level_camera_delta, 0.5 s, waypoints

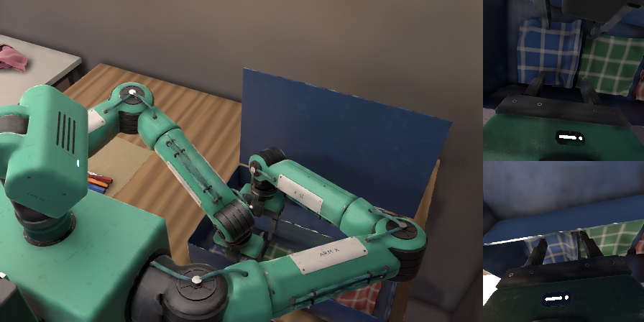R 46 990 768, -10 97 -21, 91 1 -42, 70. L 8 989 680, 10 97 22, 91 0 -42, 70. Base. Camera 1041, 0 69 72, 100 -1 0

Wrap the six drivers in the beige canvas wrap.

R489363504500500500500 L488362505500500500500 B500500500
